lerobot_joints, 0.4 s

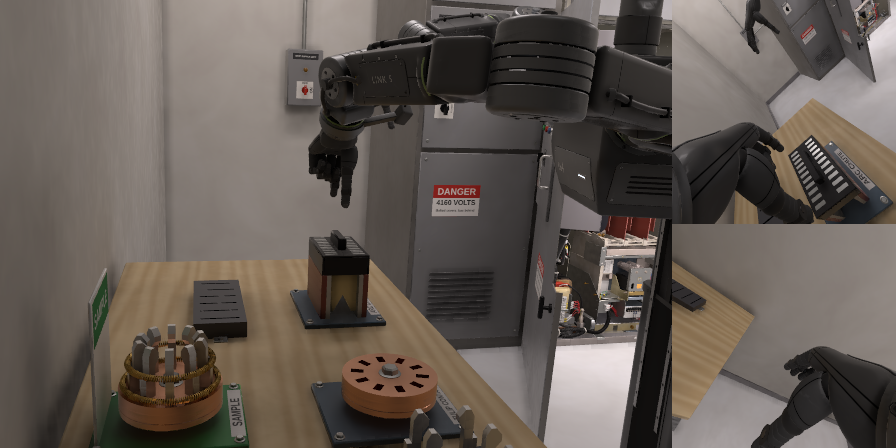R joints -5 118 12 122 92 -51 45, 466 -326 1130, 0 0 -100, 100 0 0, 81, tips 13 -10 103, 18 89 104, 3 90 105, -11 90 102, -24 88 86. L joints 101 48 -100 104 111 -52 -23, 500 97 1048, 0 -1 -100, -28 96 -1, 49, tips 13 3 104, 13 -81 106, 6 -36 62, -9 -34 54, -18 -33 49. Torso joints 737. Base. Camera 451 1049 1220, 5 -97 -22, -100 -6 4
{"right_j1.pos": -5.1, "right_j2.pos": 118.5, "right_j3.pos": 11.8, "right_j4.pos": 121.9, "right_j5.pos": 91.8, "right_j6.pos": -50.9, "right_j7.pos": 44.9, "right_grip.pos": 100, "right_thumb_x.pos": 12.5, "right_thumb_y.pos": -10.3, "right_thumb_z.pos": 103.3, "right_index_x.pos": 17.8, "right_index_y.pos": 89.0, "right_index_z.pos": 104.3, "right_middle_x.pos": 3.3, "right_middle_y.pos": 89.6, "right_middle_z.pos": 105.3, "right_ring_x.pos": -10.5, "right_ring_y.pos": 89.9, "right_ring_z.pos": 102.2, "right_little_x.pos": -23.7, "right_little_y.pos": 87.8, "right_little_z.pos": 85.8, "left_j1.pos": 101.5, "left_j2.pos": 47.9, "left_j3.pos": -99.8, "left_j4.pos": 104.3, "left_j5.pos": 111.1, "left_j6.pos": -51.7, "left_j7.pos": -23.4, "left_grip.pos": 61, "left_thumb_x.pos": 12.5, "left_thumb_y.pos": 2.7, "left_thumb_z.pos": 104.4, "left_index_x.pos": 13.0, "left_index_y.pos": -81.2, "left_index_z.pos": 105.7, "left_middle_x.pos": 5.6, "left_middle_y.pos": -36.4, "left_middle_z.pos": 62.4, "left_ring_x.pos": -8.6, "left_ring_y.pos": -33.9, "left_ring_z.pos": 53.6, "left_little_x.pos": -18.0, "left_little_y.pos": -33.0, "left_little_z.pos": 49.2, "t1.pos": 736.6, "forward.pos": 0.0, "left.pos": 0.0, "turn_left.pos": 0.0}

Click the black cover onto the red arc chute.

{"right_j1.pos": -5.2, "right_j2.pos": 118.5, "right_j3.pos": 11.9, "right_j4.pos": 121.9, "right_j5.pos": 91.8, "right_j6.pos": -50.8, "right_j7.pos": 44.9, "right_grip.pos": 100, "right_thumb_x.pos": 12.5, "right_thumb_y.pos": -10.3, "right_thumb_z.pos": 103.3, "right_index_x.pos": 17.8, "right_index_y.pos": 89.0, "right_index_z.pos": 104.3, "right_middle_x.pos": 3.3, "right_middle_y.pos": 89.6, "right_middle_z.pos": 105.3, "right_ring_x.pos": -10.6, "right_ring_y.pos": 89.9, "right_ring_z.pos": 102.2, "right_little_x.pos": -23.7, "right_little_y.pos": 87.8, "right_little_z.pos": 85.8, "left_j1.pos": 102.4, "left_j2.pos": 50.3, "left_j3.pos": -98.3, "left_j4.pos": 104.0, "left_j5.pos": 113.2, "left_j6.pos": -55.0, "left_j7.pos": -25.7, "left_grip.pos": 61, "left_thumb_x.pos": 12.3, "left_thumb_y.pos": 2.6, "left_thumb_z.pos": 104.4, "left_index_x.pos": 13.0, "left_index_y.pos": -81.3, "left_index_z.pos": 105.7, "left_middle_x.pos": 5.6, "left_middle_y.pos": -36.6, "left_middle_z.pos": 62.1, "left_ring_x.pos": -8.6, "left_ring_y.pos": -33.8, "left_ring_z.pos": 55.9, "left_little_x.pos": -17.8, "left_little_y.pos": -32.9, "left_little_z.pos": 50.2, "t1.pos": 736.6, "forward.pos": 0.0, "left.pos": 0.0, "turn_left.pos": 0.0}
